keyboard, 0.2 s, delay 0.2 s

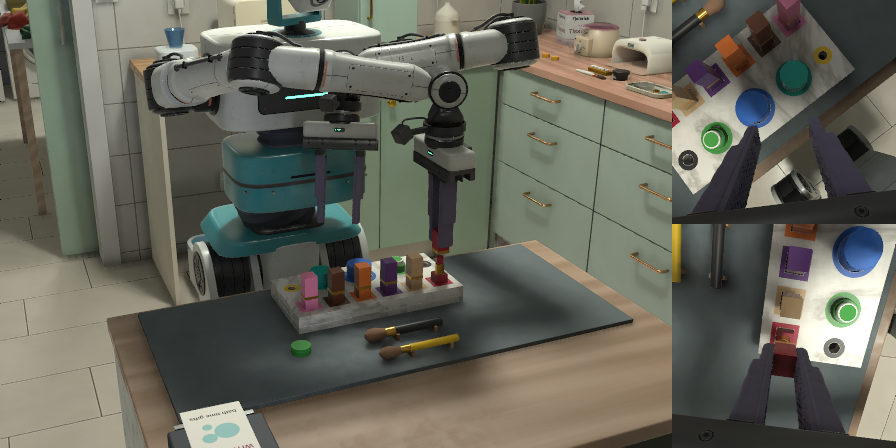R 173 576 1351, 1 100 0, -37 0 93, 21. L -2 565 1419, -4 95 -31, -99 0 14, 51. Base. Camera 698, 0 38 93, 100 1 0

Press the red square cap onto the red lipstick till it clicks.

R> f4 s1 x13
